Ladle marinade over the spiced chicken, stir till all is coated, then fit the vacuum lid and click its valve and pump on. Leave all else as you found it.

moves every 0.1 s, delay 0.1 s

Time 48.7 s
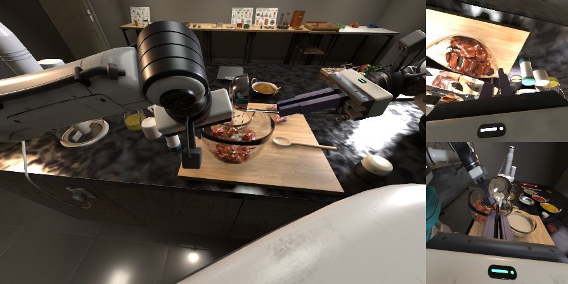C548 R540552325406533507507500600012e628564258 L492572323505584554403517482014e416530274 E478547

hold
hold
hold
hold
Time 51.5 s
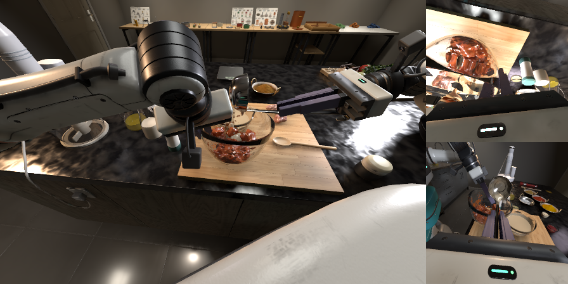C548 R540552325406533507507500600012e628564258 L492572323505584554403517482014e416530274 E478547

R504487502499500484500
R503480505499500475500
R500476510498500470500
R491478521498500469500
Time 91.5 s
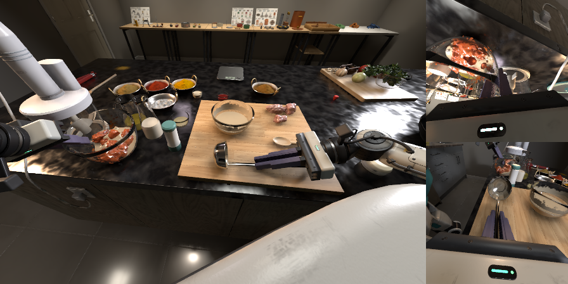C548 R532593312410542509510500599012e633548245 L393587329492574567410523464011e369546215 E478547

L501501500
hold
hold
hold
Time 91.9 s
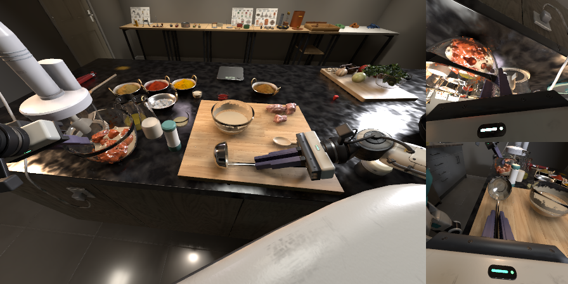C548 R532593312410542509510500599012e633548244 L392587329492574567410524464011e369546215 E478547

hold
hold
R500501500500500499520
hold
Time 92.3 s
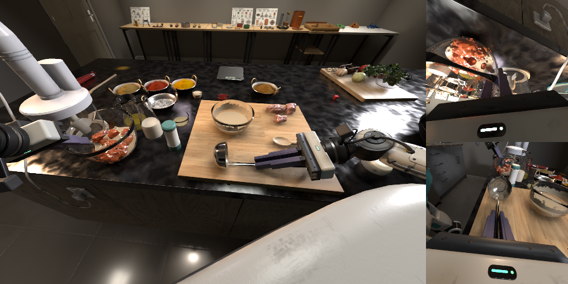C548 R532593312410542509510499599012e633548245 L392587329492574567410524464011e369546215 E478547

hold
hold
hold
hold
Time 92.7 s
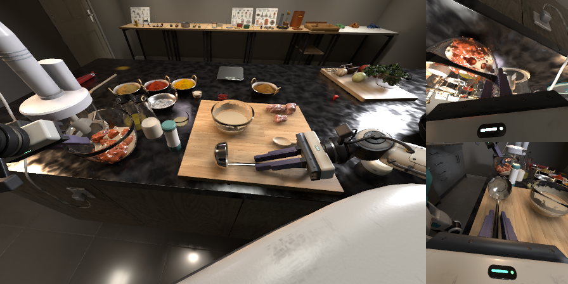C548 R532593312410543509510499599032e633548245 L392587329492574567410523464011e369546215 E478547

hold
hold
R500499500
R501492500
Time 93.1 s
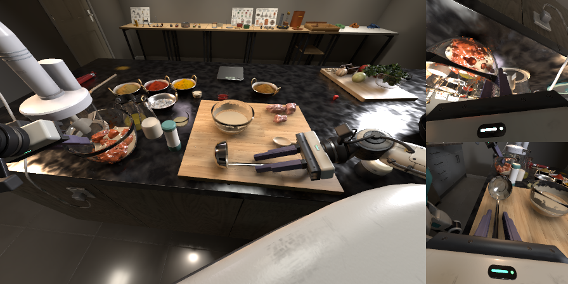C548 R532593312410543509510499599032e633548245 L392587329492574567410523464011e369546215 E478547

R504484500
R508477500
R514474502
R529480507
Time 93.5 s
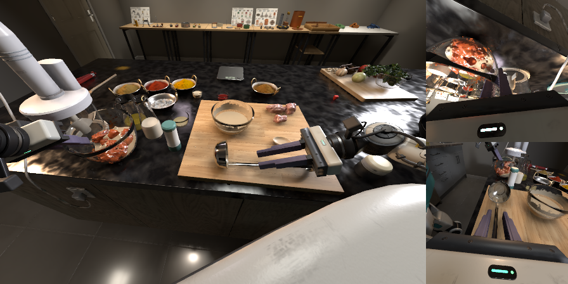C548 R534585312410543510510499599032e633547241 L392587329492574567410523464011e369546215 E478547

R543489512e498506490
R549494514e498508494
R551496514
R552497514
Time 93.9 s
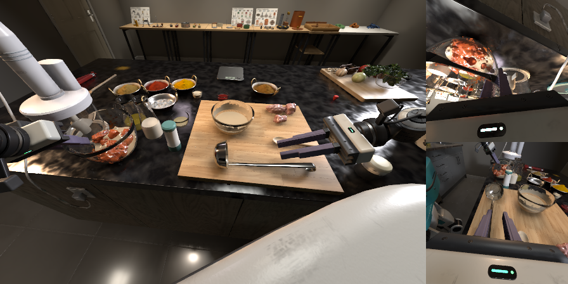C548 R553580317410543510510499599032e633549238 L392587329492574567410523464011e369546215 E478547

R552497515
R552500516500501499500e501500511
R552504516500502498500e501500514
R550512517499503497500e501498514
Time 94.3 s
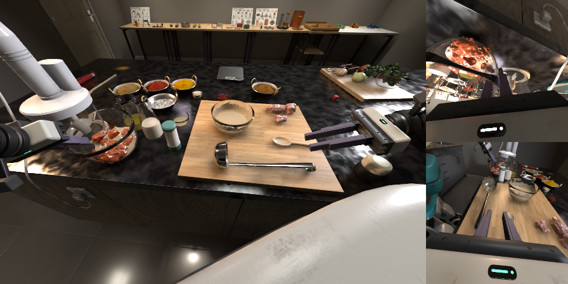C548 R575580323411543511511499599032e633549242 L392587329492574567410523464011e369546215 E478547

R546517517499504496500
R537517514499504495500
R526513510499503496500
R513508506
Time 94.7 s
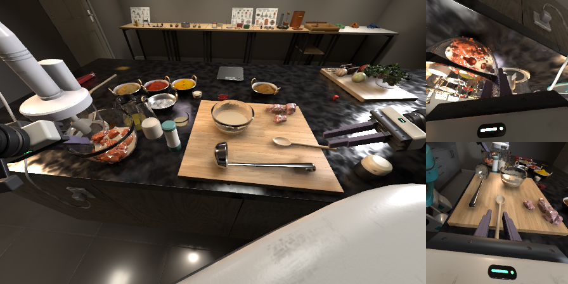C548 R593586329414548515517500599032e633547247 L392587329492574567410523464011e369546215 E478547

R503503502500501499500
R500501500
hold
hold
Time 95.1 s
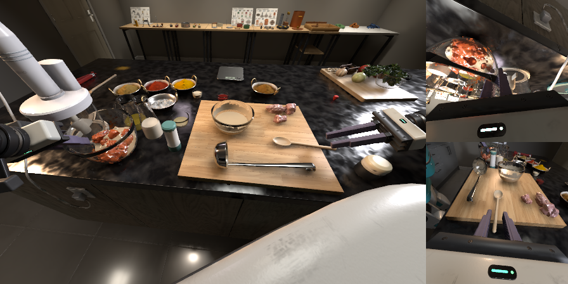C548 R595587330414549516518500598032e633547248 L392587329492574567410523464011e369546215 E478547

hold
R500501501
hold
hold
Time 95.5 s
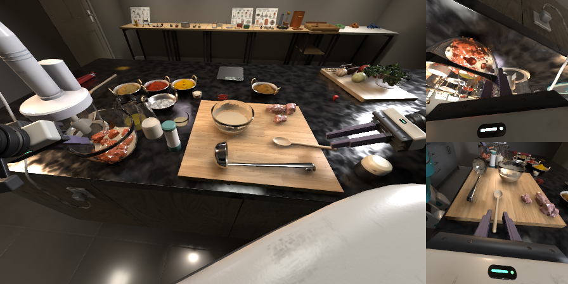C548 R595587330414549516518500598032e633547248 L392587329492574567410523464011e369546215 E478547

R500501500
R500506500
R500512500
R501517500
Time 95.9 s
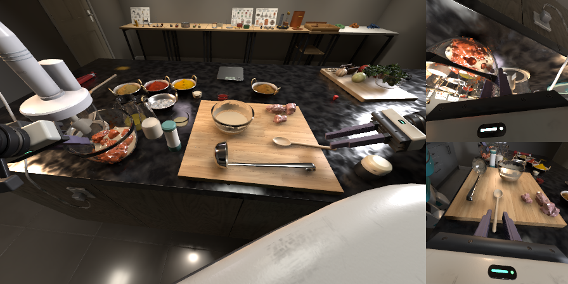C548 R595589331414549516518500598032e633547248 L392587329492574567410523464011e369546215 E478547

R501519500
R501516500
R500511500
hold
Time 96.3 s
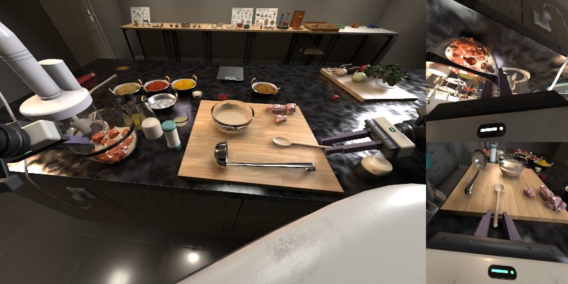C548 R595596330414549516518500598032e633548249 L392587329492574567410523464011e369546215 E478547

R500502500
R500501500500500500468
hold
hold
